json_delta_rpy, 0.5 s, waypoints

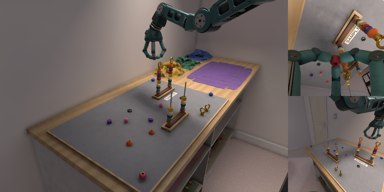R 632 -161 201, -16 10 -98, -99 0 16, 18, tips 0 -19 136, 14 8 136, -15 8 136. Base. Camera 52 737 510, 52 -73 -44, -81 -59 2

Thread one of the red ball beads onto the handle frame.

{"arm": {"position": {"x": 0.1, "y": -0.1, "z": 29.6}, "grip": 0.03, "thumb": {"thumb_x": 0.0, "thumb_y": 2.3, "thumb_z": -1.2}, "index": {"index_x": -2.0, "index_y": -3.0, "index_z": -1.6}, "middle": {"middle_x": 2.0, "middle_y": -3.0, "middle_z": -1.7}}, "base": {"forward": 0.6, "left": 0.0, "turn_left": 0.0}}
